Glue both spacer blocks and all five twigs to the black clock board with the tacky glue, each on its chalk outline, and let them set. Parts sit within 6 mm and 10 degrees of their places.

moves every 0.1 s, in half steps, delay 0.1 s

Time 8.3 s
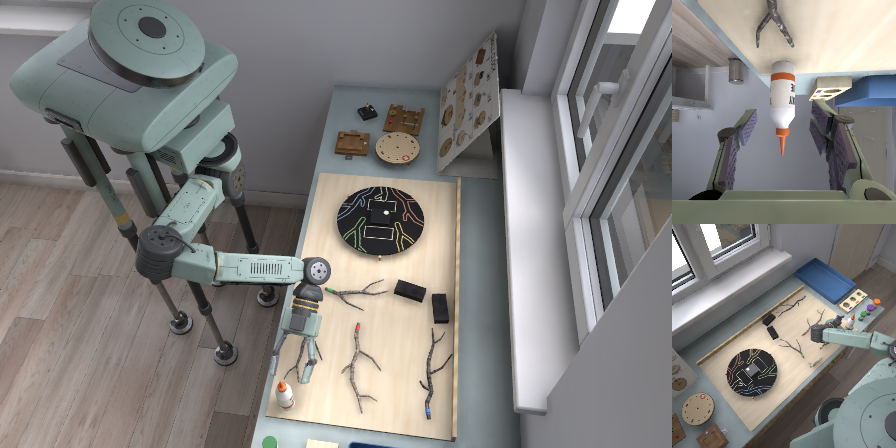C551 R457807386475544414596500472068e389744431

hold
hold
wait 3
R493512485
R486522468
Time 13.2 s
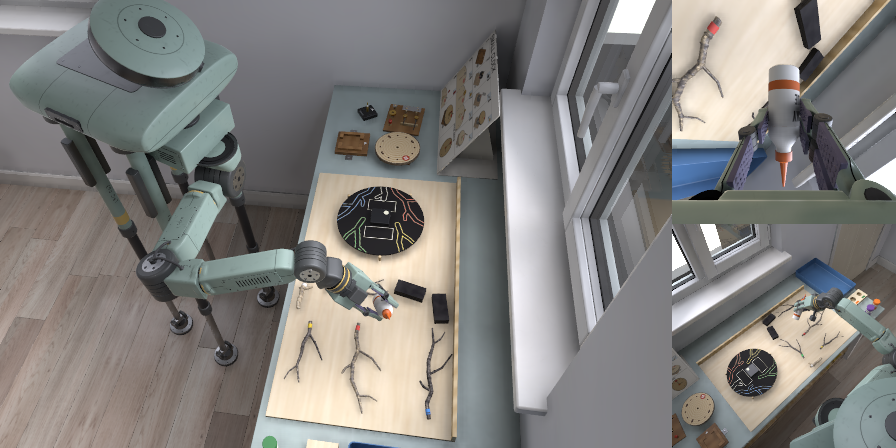C551 R514786419562579503564448556037e390762427

R563498602541464516500
R554500607541468522500
R543504610543472528500
R530508610542478531500
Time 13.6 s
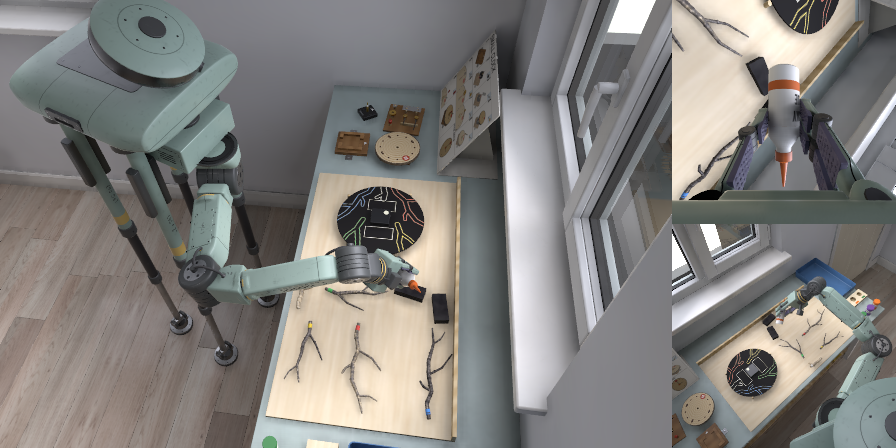C551 R528786440546578541556438555037e414765425

R519510604539484534500
R510512601537486540500e580504521
R501512596536488544500e564502522
R492514592533492545500e559514520
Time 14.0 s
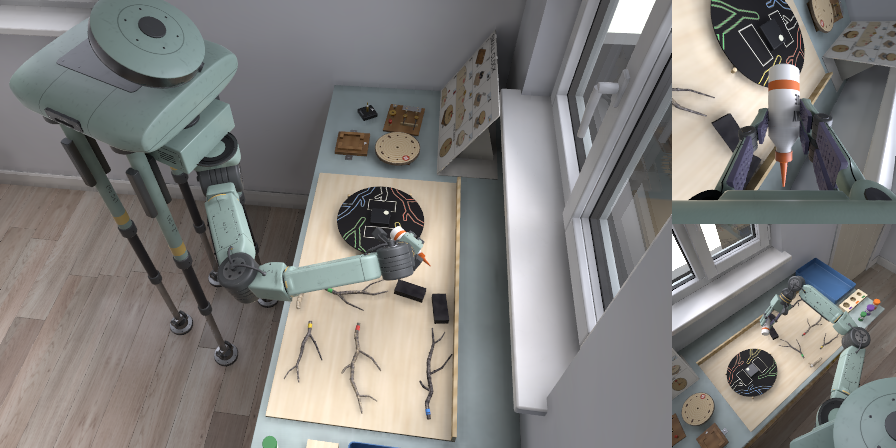C551 R533788465515569571567440544037e437767430

R485516592530494548500e550520519
R481516587527494551500
R477514581524494553500
R472518577521494551500
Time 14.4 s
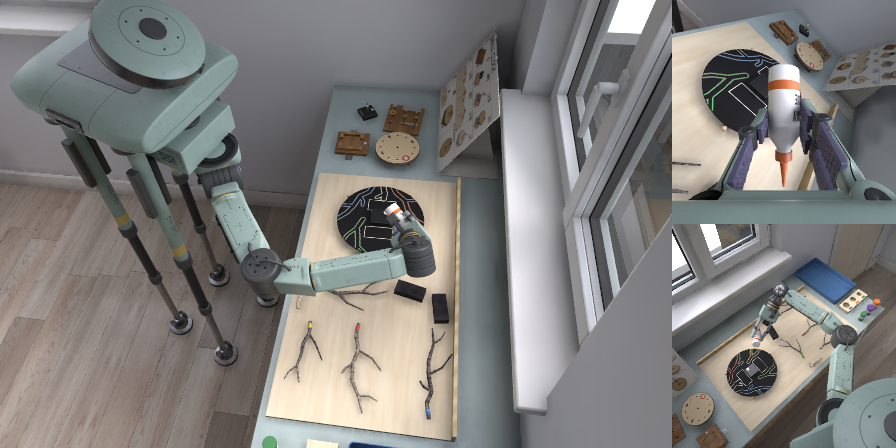C551 R530791482493555583582456536037e445771433

R468520576520494553500
R467516571517494555500
R467516567515494554500e519528513
R472514556513494542500
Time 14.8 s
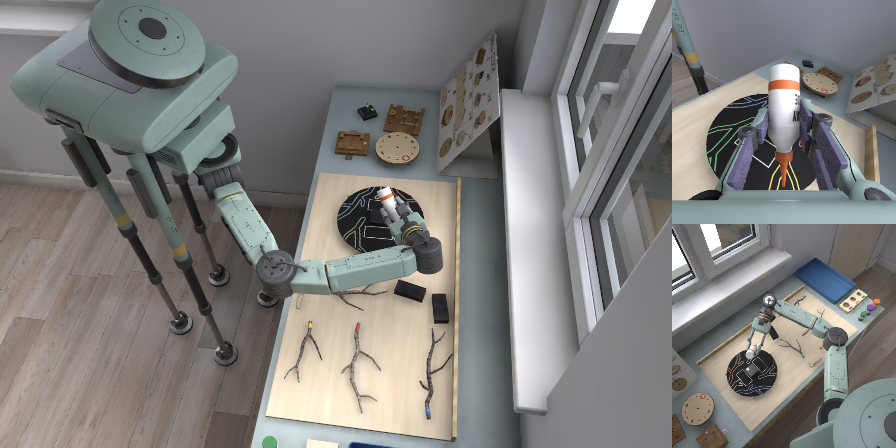C551 R523795500469532589593490536037e452780437

R480510540509496530500
R489506520505498516500
hold
R500498500500500500500
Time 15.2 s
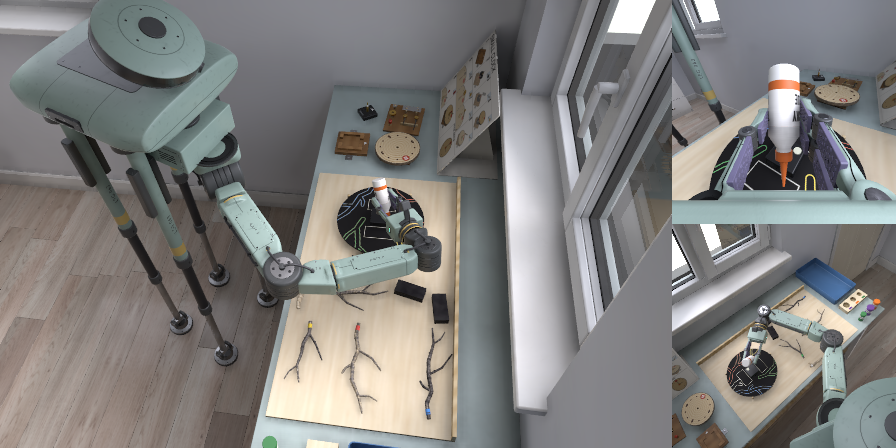C551 R519797507461520590592505538037e454783438

hold
hold
hold
hold
R501530498
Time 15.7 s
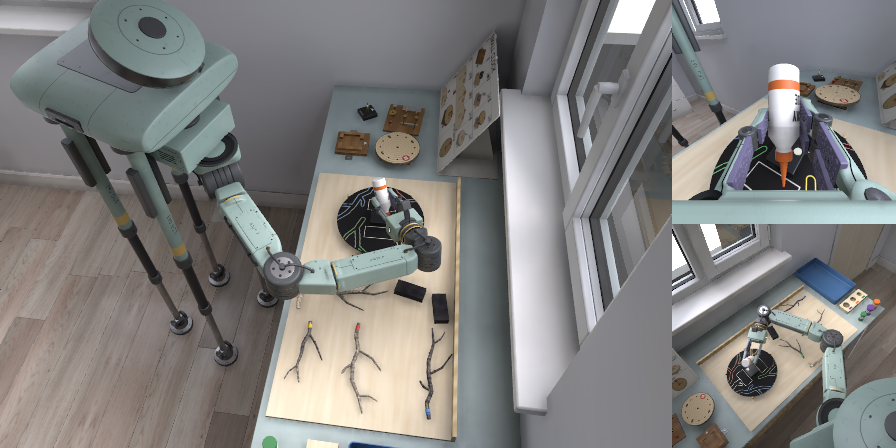C551 R519797507461520590592505538037e454782438

R501558498
R498556499
R492534499
R476516502e480504489
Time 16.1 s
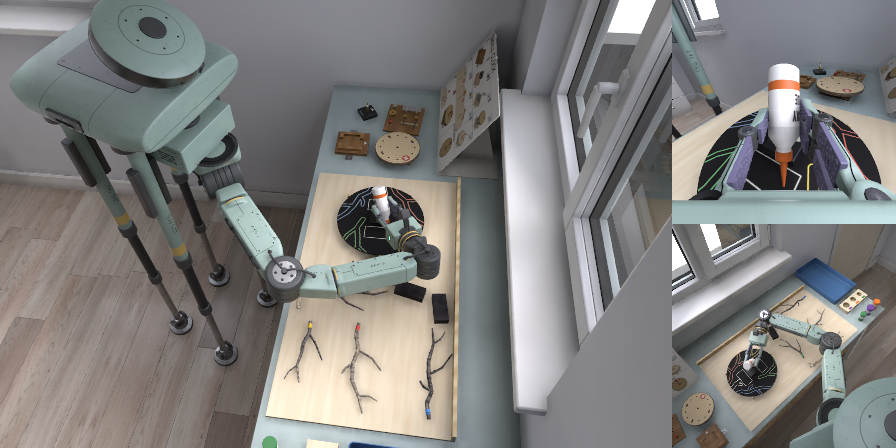C551 R519806507461520590592505538037e454787439

R465504505e466500482
R458500505e460502480
R458500507e464500481
R458500507
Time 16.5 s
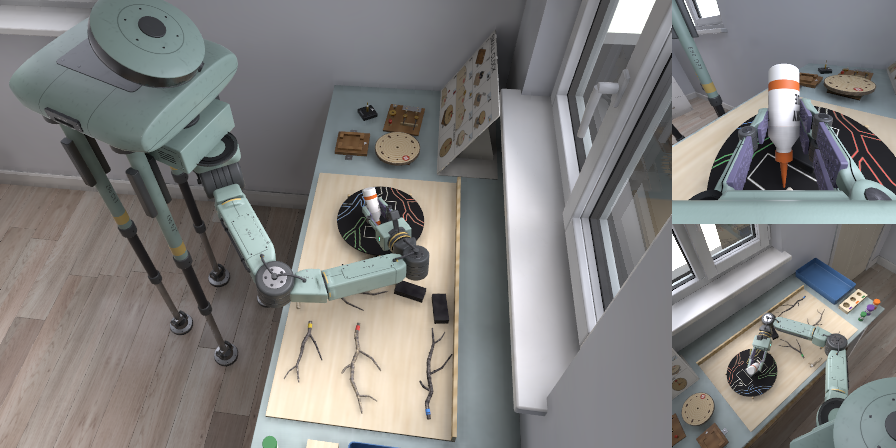C551 R511807508462520590592505538037e448788436

R458498505
R472488503
R484478499
R482482479
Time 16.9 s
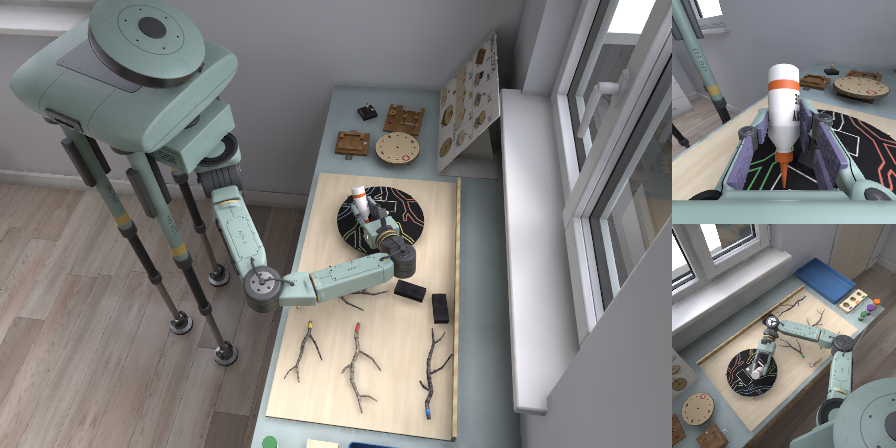C551 R504805509462520590592505538037e440788432

R472494459
R462500449e455498484
R463502454e460494486
R477512473
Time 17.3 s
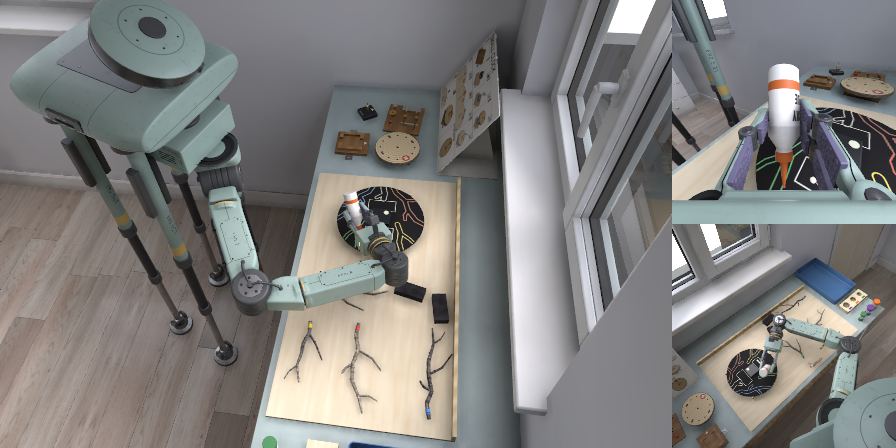C551 R497805500462520590592505538037e431787429

R492520497
R501516522
R502504537
R500500542
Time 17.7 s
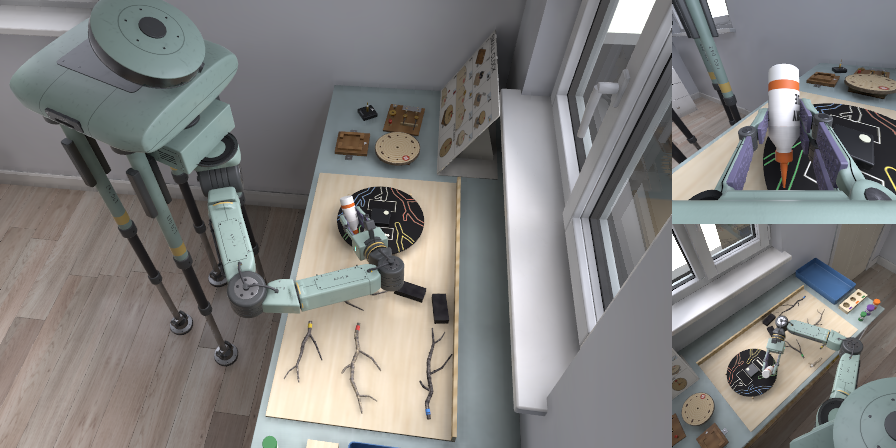C551 R496807502461520590592505538037e431789429

R500500544
R500500544
R500500542e511500504
R504500544e517500506
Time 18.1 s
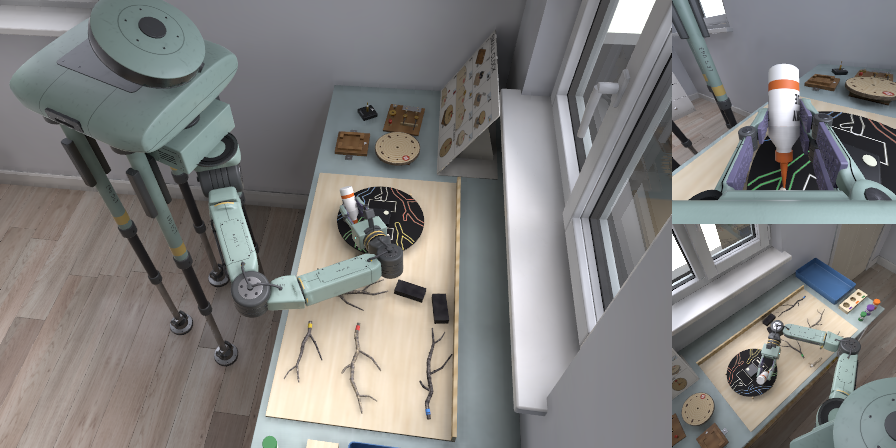C551 R496807512461520590592505539037e434790430

R511500542e521500507
R517498537e526502509
R519496536e528500510
R515488524
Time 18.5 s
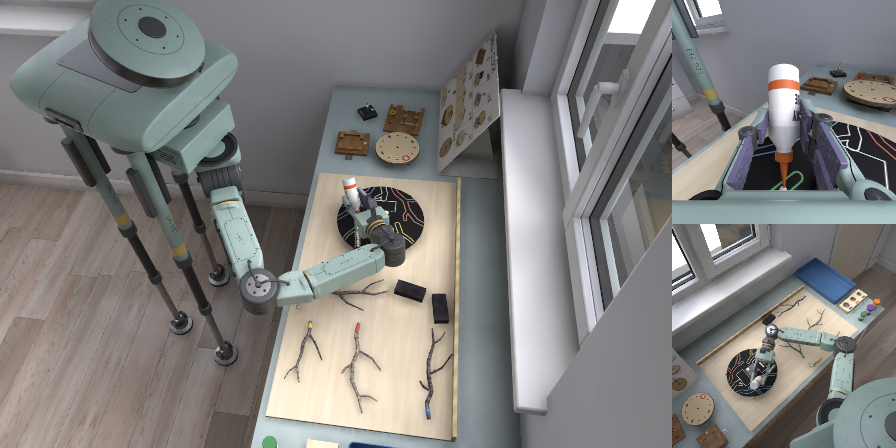C551 R499807520461520590592505539037e438790432

R507480511
R501484503
hold
R500498500
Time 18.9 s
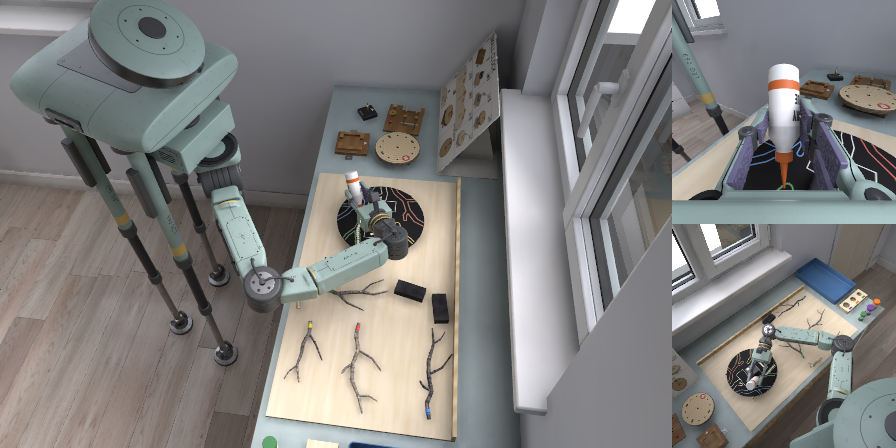C551 R500804522461520590592505538037e440789433

hold
R496500501
R473500512
R448500522
R433500528e453500484
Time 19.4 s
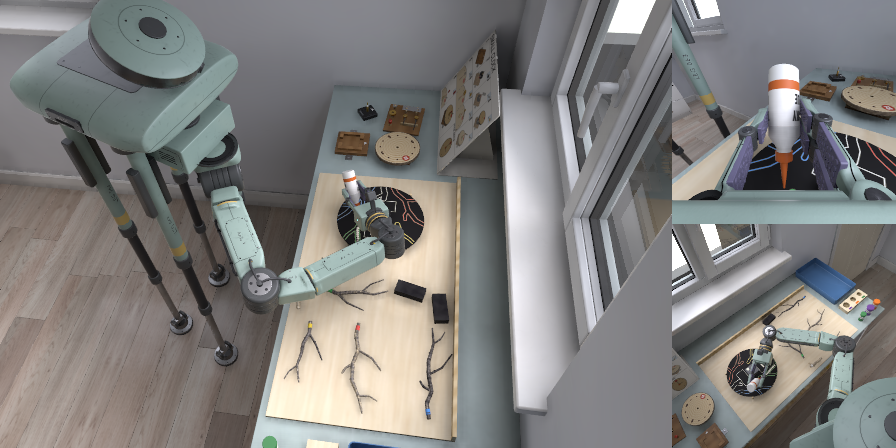C551 R497804524461520590592505538037e439789432

R435502529
R464512519
R494518511
R516514516
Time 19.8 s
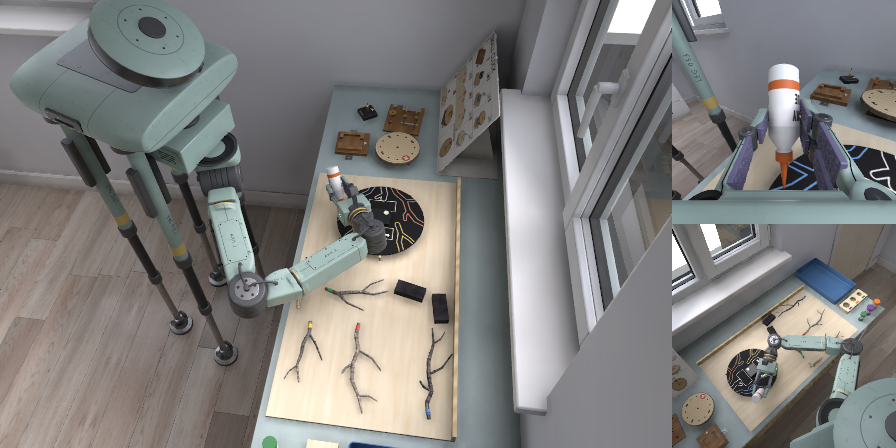C551 R486806529462520590592505538037e431790430

R527506526
R533500534
R532500536
R527500539e541498516
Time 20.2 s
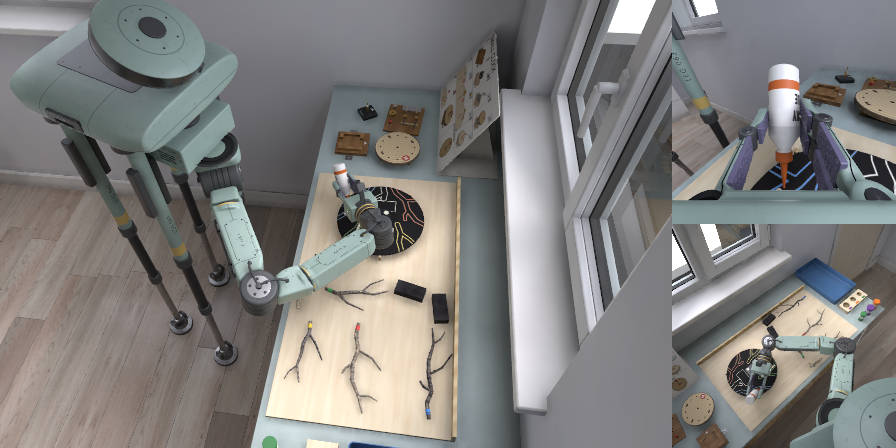C551 R493807536461520590592505539037e440792433

R525500538e537496515
R524500540e538498517
R522500539
R528498537
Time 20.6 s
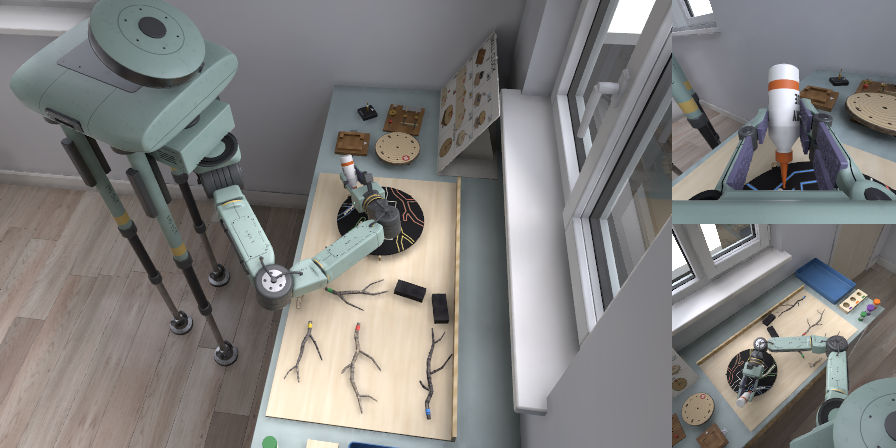C551 R498807544461520590592505539037e448792437

R531498532
R537500527
R537498523
R525488513
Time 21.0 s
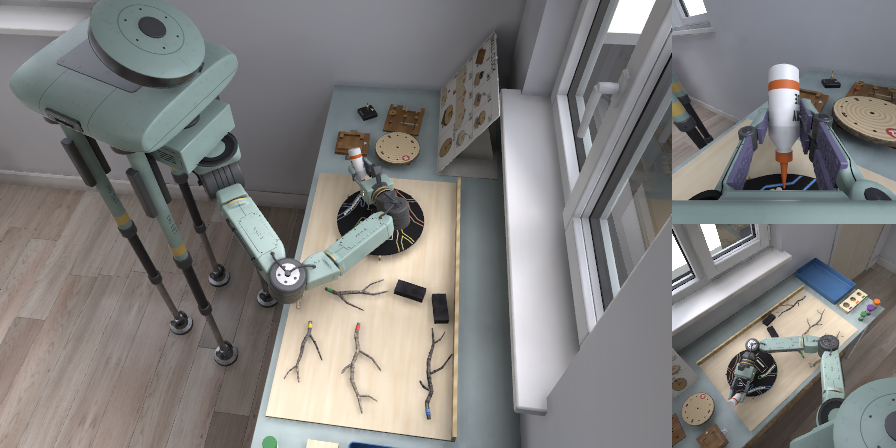C551 R504807550461520590592505539037e454792440

R512478502
R506484477
R505496455e482490485
R507500443
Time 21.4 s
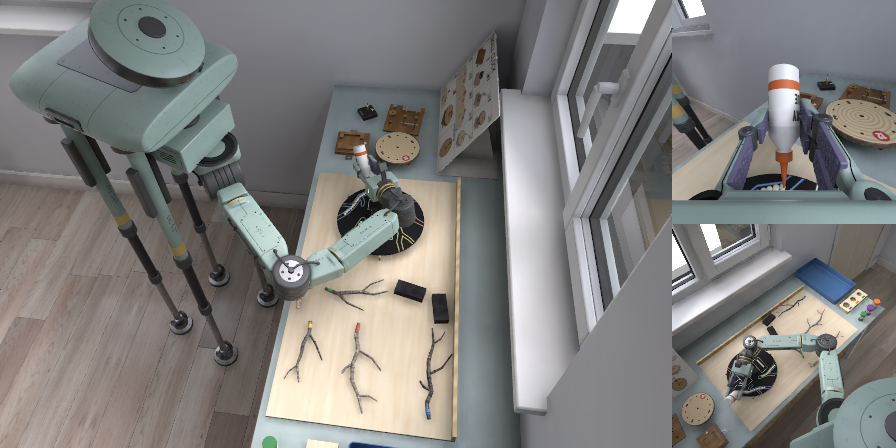C551 R507804547461520590592505538037e457791442

R506502445
R505510466
R509520486
R522516497
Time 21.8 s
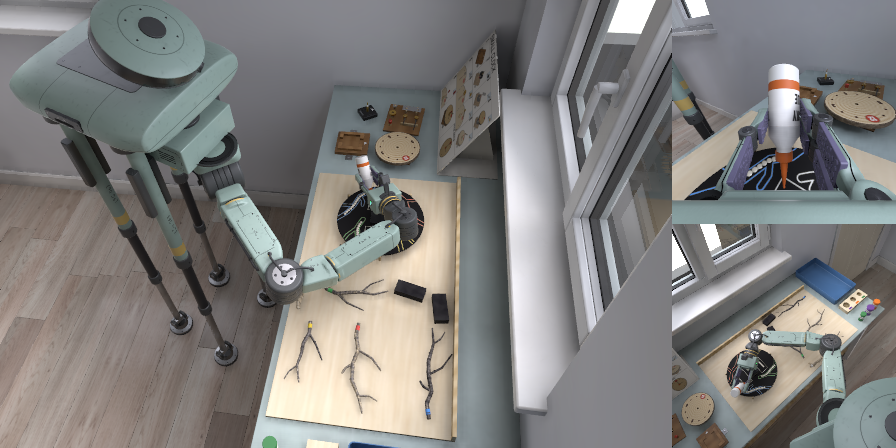C551 R509807538462520590592505538037e453791439

R535506495
R542498493
R542498495
R544500496e533492522
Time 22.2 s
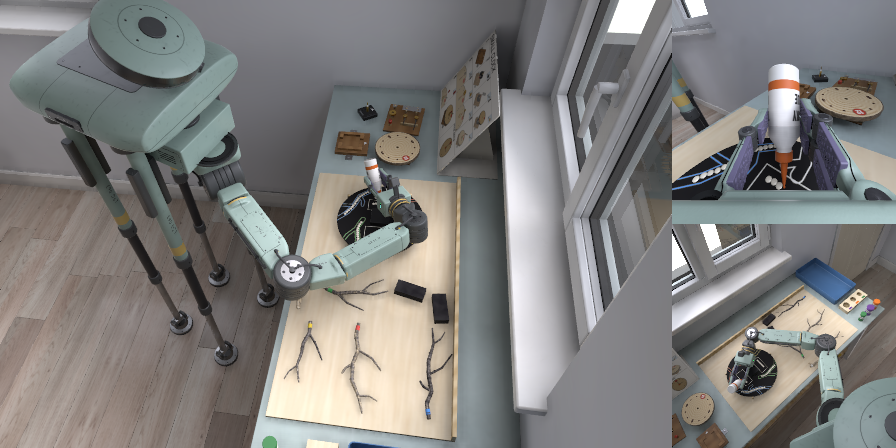C551 R517807537461520590592505538037e459791443

R540498495e528488518
R527488496
R508480503
R480482527
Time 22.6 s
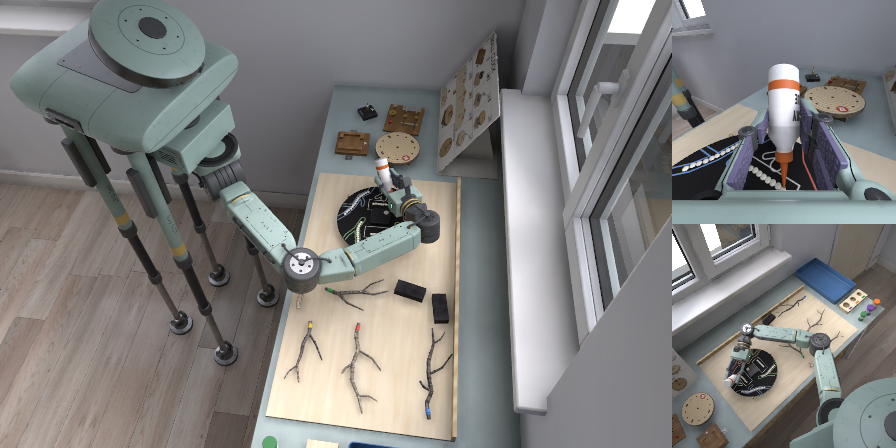C551 R523805536461520590592505539037e463789446

R462496548
R469512540
R488520523
R503516522
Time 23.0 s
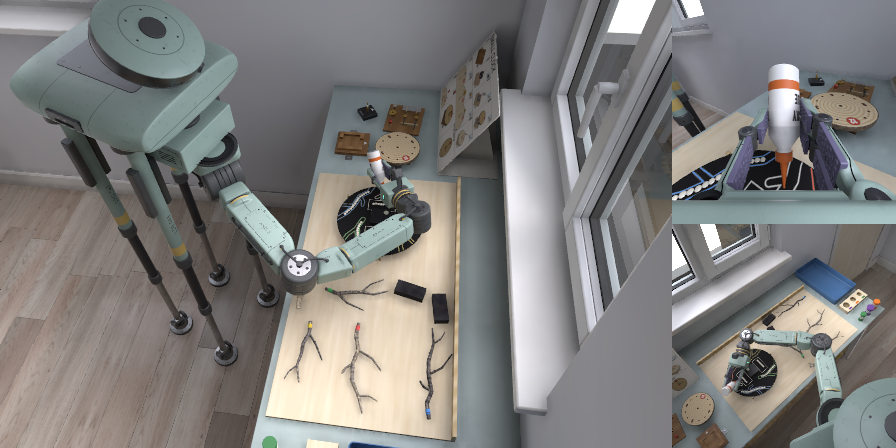C551 R517806544461520590592505538037e462790445

R507506534
R503500541
R498496537e515494511
R495488526e509488505
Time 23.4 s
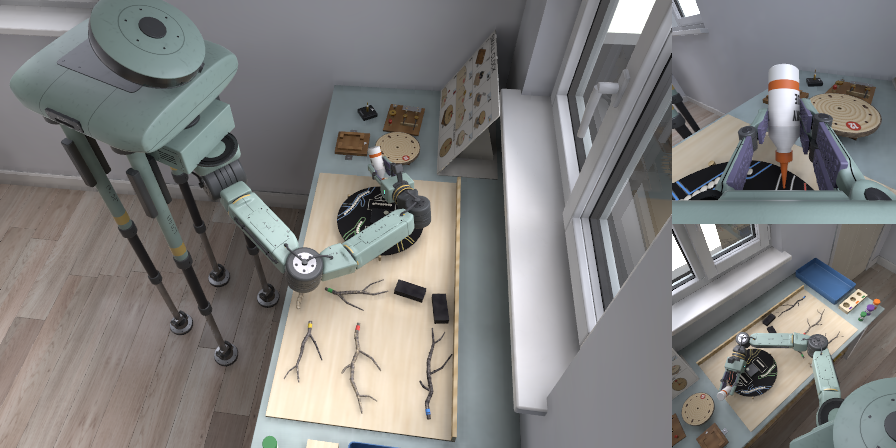C551 R518807551461520590592505539037e465792448

R498480512
R501484504
hold
R500498500
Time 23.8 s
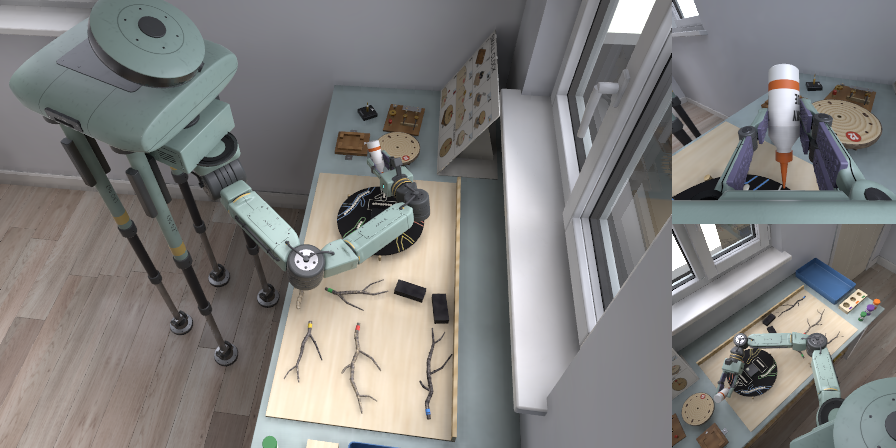C551 R518804553461520590592505538037e466789448

hold
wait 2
R537502479
R568504462
R555512468
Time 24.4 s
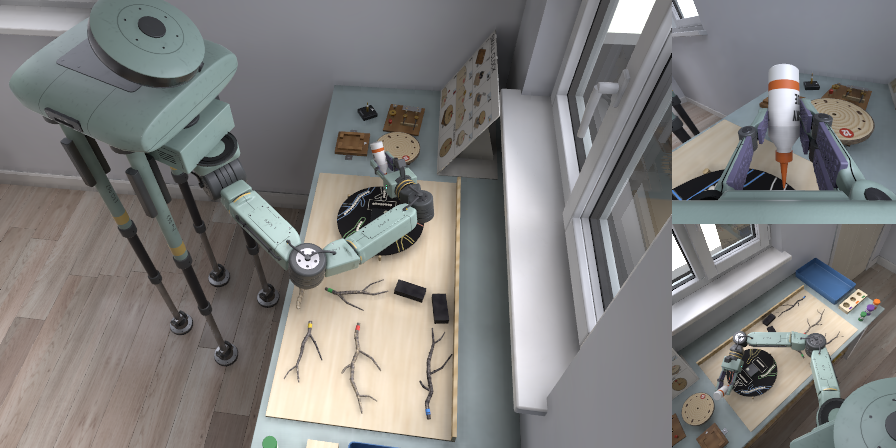C551 R525805549462520590592505538037e469789451

R525520483
R517514481
R525504470
R527500463e507488504
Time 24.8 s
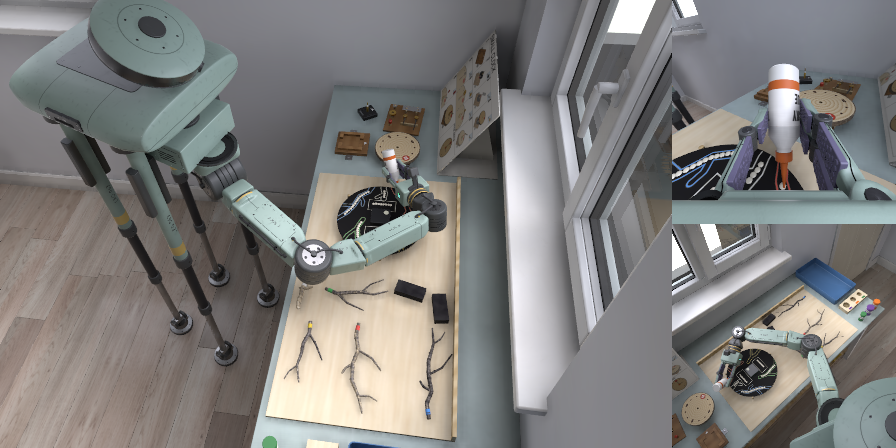C551 R529807545461520590592505538037e470791453

R524500460
R517500457
R511498455
R510498453
